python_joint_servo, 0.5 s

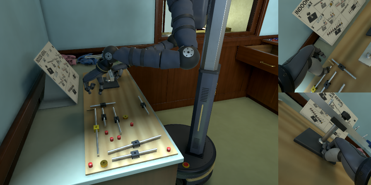R joints 16 -3 -55 67 -12 -24 28, 474 165 790, 26 24 -94, 71 60 35, 0, tips 34 68 98, 20 42 63, 5 40 64, -10 37 58, -22 37 55. L joints -29 35 28 107 39 -56 6, 363 508 888, 0 -1 -100, -96 -28 0, 22, tips 15 -21 124, 15 -73 125, 6 -44 75, -10 -40 66, -21 -39 59. Torso joints 825. Base. Camera -166 1140 1298, 37 -80 -46, -91 -42 -1
right.servo_j([0.278, -0.057, -0.954, 1.168, -0.202, -0.412, 0.490])
right.gripper.move(0.000)
right.move_thumb(0.034, 0.068, 0.098)
right.move_index(0.020, 0.042, 0.063)
right.move_middle(0.005, 0.040, 0.064)
right.move_ring(-0.010, 0.037, 0.058)
right.move_little(-0.022, 0.037, 0.055)
left.servo_j([-0.499, 0.612, 0.491, 1.874, 0.686, -0.970, 0.102])
left.gripper.move(0.022)
left.move_thumb(0.015, -0.021, 0.124)
left.move_index(0.015, -0.073, 0.125)
left.move_middle(0.006, -0.044, 0.075)
left.move_ring(-0.010, -0.040, 0.066)
left.move_little(-0.021, -0.039, 0.059)
torso.move(0.825)
base.move(0.000, 0.000, 0.000)

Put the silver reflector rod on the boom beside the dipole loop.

right.servo_j([0.272, -0.075, -0.940, 1.117, -0.239, -0.391, 0.494])
right.move_thumb(0.033, 0.060, 0.105)
right.move_index(0.020, 0.042, 0.064)
left.servo_j([-0.573, 0.565, 0.666, 1.687, 0.699, -0.871, 0.109])
left.move_index(0.015, -0.073, 0.126)
left.move_middle(0.006, -0.043, 0.074)
base.move(0.000, 0.000, 0.001)
